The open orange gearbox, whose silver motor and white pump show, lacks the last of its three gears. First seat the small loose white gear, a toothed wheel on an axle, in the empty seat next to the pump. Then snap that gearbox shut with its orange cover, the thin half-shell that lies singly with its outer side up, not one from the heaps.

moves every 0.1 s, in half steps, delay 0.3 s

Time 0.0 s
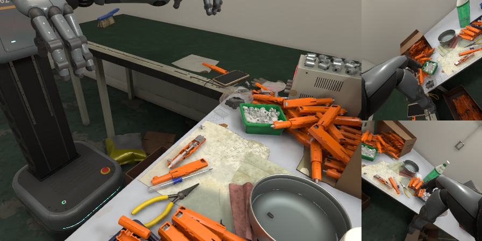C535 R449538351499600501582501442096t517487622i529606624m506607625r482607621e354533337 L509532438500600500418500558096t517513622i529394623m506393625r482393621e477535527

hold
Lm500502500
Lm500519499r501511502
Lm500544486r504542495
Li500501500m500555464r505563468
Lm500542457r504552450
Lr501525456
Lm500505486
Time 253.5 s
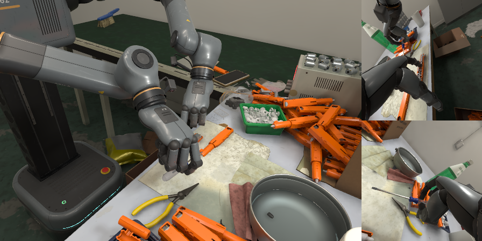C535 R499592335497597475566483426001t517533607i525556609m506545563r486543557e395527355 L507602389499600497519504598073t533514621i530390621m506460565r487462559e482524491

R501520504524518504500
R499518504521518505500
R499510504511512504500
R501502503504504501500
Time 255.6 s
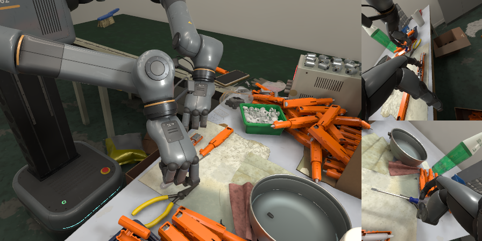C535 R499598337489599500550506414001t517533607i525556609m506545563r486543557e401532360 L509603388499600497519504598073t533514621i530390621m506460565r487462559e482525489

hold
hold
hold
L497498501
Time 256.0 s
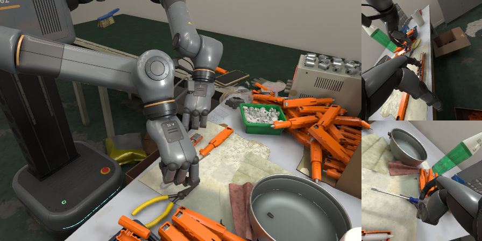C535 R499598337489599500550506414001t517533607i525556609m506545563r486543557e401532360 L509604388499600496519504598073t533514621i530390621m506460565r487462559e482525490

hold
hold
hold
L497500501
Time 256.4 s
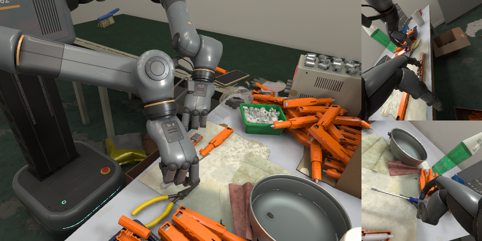C535 R499598337489599500550506414001t517533607i525556609m506545563r486543557e401532360 L508603389499600496519504598073t533514621i530390621m506460565r487462559e482525490

hold
L499500502
hold
hold
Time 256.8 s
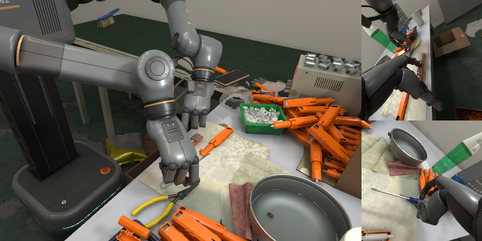C535 R499598337489599500550506414001t517533607i525556609m506545563r486543557e401532360 L508603389499600497519504598073t533514621i530390621m506460565r487462559e482525490

L499500502
hold
hold
hold
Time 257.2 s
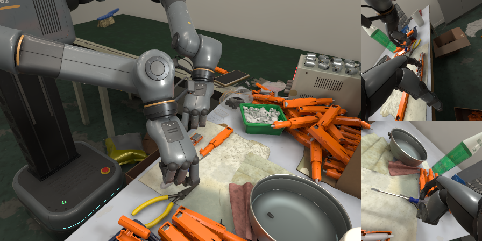C535 R499598337489599500550506414001t517533607i525556609m506545563r486543557e401532360 L508603389499600496519504598073t533514621i530390621m506460565r487462559e482525491

hold
hold
L498498499
hold
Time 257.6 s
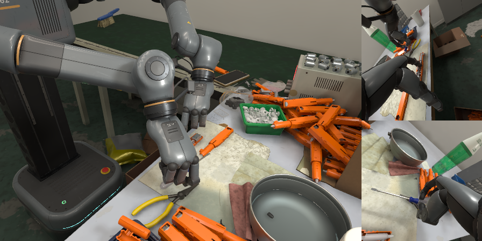C535 R499598337489599500550506414001t517533607i525556609m506545563r486543557e401532360 L508604389499600496519504598073t533514621i530390621m506460565r487462559e482525491

L500498500
L500496500
L499496502
hold
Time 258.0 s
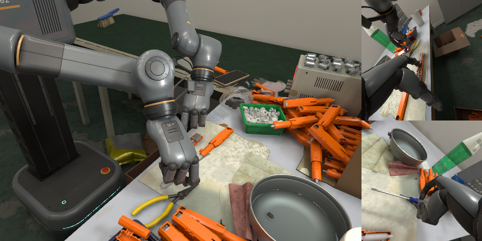C535 R499598337489599500550506414001t517533607i525556609m506545563r486543557e401532360 L508603389499600497519504598073t533514621i530390621m506460565r487462559e482525491

L497500503
L496498505
L496498505
L496498505
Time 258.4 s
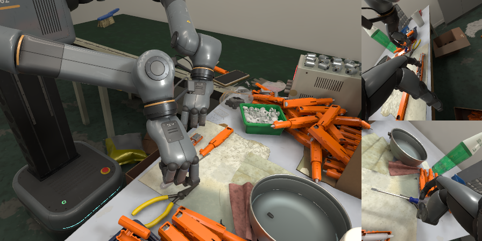C535 R499598337489599500550506414001t517533607i525556609m506545563r486543557e401532360 L507603389499600497519504598073t533514621i530390621m506460565r487462559e482524491

L497500503
hold
hold
L503500499
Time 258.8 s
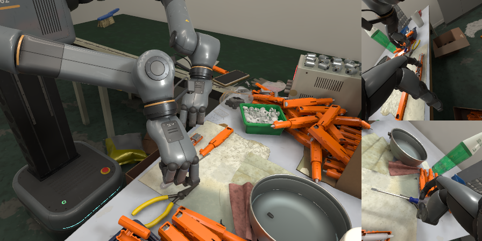C535 R499598337489599500550506414001t517533607i525556609m506545563r486543557e401532360 L507602390499600496519504598073t533514621i530390621m506460565r487462559e483524492

hold
L505500497
L505500497
L505500497
L505500497
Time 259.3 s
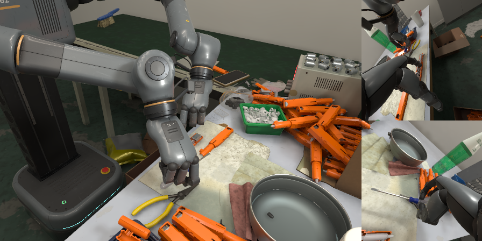C535 R499598337489599500550506414001t517533607i525556609m506545563r486543557e401532360 L507603390499600497519504598073t533514621i530390621m506460565r487462559e483524492

L504502499
hold
hold
L501500498
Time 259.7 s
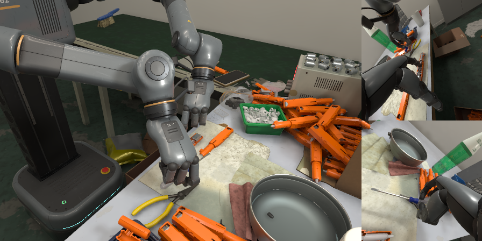C535 R499598337489599500550506414001t517533607i525556609m506545563r486543557e401532360 L508603390499600497519504598073t533514621i530390621m506460565r487462559e483525491

hold
hold
hold
L500502500
